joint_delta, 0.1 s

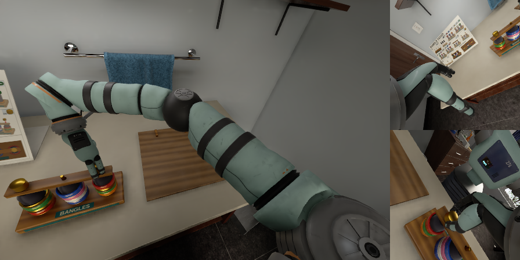R joints 104 24 -79 56 -110 141 0, 505 -20 138, 0 0 -100, -100 -6 0, 19, tips 12 22 104, 18 55 105, 3 53 105. L joints -25 84 80 132 134 -111 69, 337 402 305, 0 0 -100, -100 0 0, 81, tips 13 10 103, 18 -89 104, 3 -90 105. Torso joints 162. Base. Head -37 31. Camera 189 -50 522, 55 -52 -66, -58 -80 14

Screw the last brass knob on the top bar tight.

R502502493499500501484501t499499500i500502500m500502500 L500501499500499501500500 B500500500 E500500
